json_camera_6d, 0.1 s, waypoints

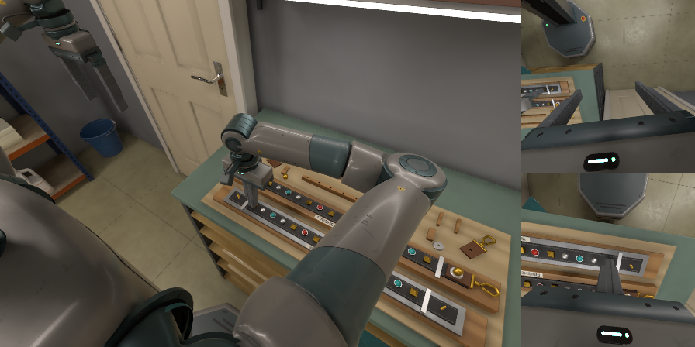R -22 84 746, 8 66 74, -82 -38 43, 0. L -413 -196 670, 8 67 74, -85 -33 40, 128. Base. Camera 666, -8 -66 -74
{"right": {"position": [-0.022, 0.084, 0.746], "rotation": [-0.567, 0.645, -0.513, -0.820, -0.379, 0.429], "gripper": 0.000}, "left": {"position": [-0.413, -0.196, 0.670], "rotation": [-0.512, 0.665, -0.543, -0.855, -0.333, 0.397], "gripper": 0.128}, "base": [0.000, 0.000, 0.000]}

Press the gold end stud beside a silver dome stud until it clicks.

{"right": {"position": [0.004, 0.094, 0.730], "rotation": [-0.563, 0.647, -0.515, -0.823, -0.377, 0.425], "gripper": 0.000}, "left": {"position": [-0.413, -0.198, 0.671], "rotation": [-0.512, 0.666, -0.542, -0.855, -0.334, 0.397], "gripper": 0.128}, "base": [0.000, 0.000, 0.000]}
